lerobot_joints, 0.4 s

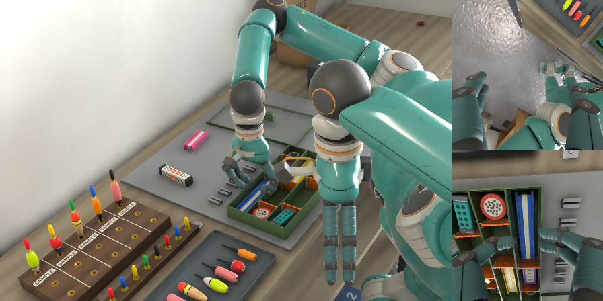R joints 142 58 -93 119 108 -77 118, 423 -58 829, 1 0 -100, 87 -50 0, 35, tips 0 -27 129, 12 25 130, -12 25 130. L joints 84 138 -9 119 -34 109 -52, 267 337 1058, 0 0 -100, 0 -100 0, 126, tips 0 75 145, 12 -74 147, -12 -74 147. Torso joints 292. Base. Camera 312 943 1626, 13 -82 -56, -99 -10 -9
{"right_j1.pos": 141.7, "right_j2.pos": 57.6, "right_j3.pos": -93.0, "right_j4.pos": 118.7, "right_j5.pos": 108.1, "right_j6.pos": -76.8, "right_j7.pos": 117.5, "right_grip.pos": 28, "right_thumb_x.pos": 0.0, "right_thumb_y.pos": -27.2, "right_thumb_z.pos": 129.2, "right_index_x.pos": 11.5, "right_index_y.pos": 25.0, "right_index_z.pos": 130.3, "right_middle_x.pos": -11.5, "right_middle_y.pos": 25.4, "right_middle_z.pos": 130.4, "left_j1.pos": 84.0, "left_j2.pos": 137.8, "left_j3.pos": -9.0, "left_j4.pos": 119.1, "left_j5.pos": -33.7, "left_j6.pos": 108.6, "left_j7.pos": -52.5, "left_grip.pos": 100, "left_thumb_x.pos": 0.0, "left_thumb_y.pos": 75.1, "left_thumb_z.pos": 145.4, "left_index_x.pos": 11.5, "left_index_y.pos": -74.0, "left_index_z.pos": 146.6, "left_middle_x.pos": -11.5, "left_middle_y.pos": -74.0, "left_middle_z.pos": 146.6, "t1.pos": 291.9, "forward.pos": 0.0, "left.pos": 0.0, "turn_left.pos": 0.0}

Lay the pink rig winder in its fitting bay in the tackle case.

{"right_j1.pos": 142.1, "right_j2.pos": 60.1, "right_j3.pos": -92.1, "right_j4.pos": 117.5, "right_j5.pos": 109.5, "right_j6.pos": -78.9, "right_j7.pos": 113.9, "right_grip.pos": 23, "right_thumb_x.pos": 0.0, "right_thumb_y.pos": -23.7, "right_thumb_z.pos": 128.7, "right_index_x.pos": 11.5, "right_index_y.pos": 23.5, "right_index_z.pos": 129.8, "right_middle_x.pos": -11.5, "right_middle_y.pos": 23.4, "right_middle_z.pos": 129.9, "left_j1.pos": 83.9, "left_j2.pos": 137.8, "left_j3.pos": -8.9, "left_j4.pos": 119.1, "left_j5.pos": -33.7, "left_j6.pos": 108.6, "left_j7.pos": -52.5, "left_grip.pos": 100, "left_thumb_x.pos": 0.0, "left_thumb_y.pos": 75.1, "left_thumb_z.pos": 145.5, "left_index_x.pos": 11.5, "left_index_y.pos": -74.0, "left_index_z.pos": 146.6, "left_middle_x.pos": -11.5, "left_middle_y.pos": -74.0, "left_middle_z.pos": 146.6, "t1.pos": 291.9, "forward.pos": 0.0, "left.pos": 0.0, "turn_left.pos": 0.0}
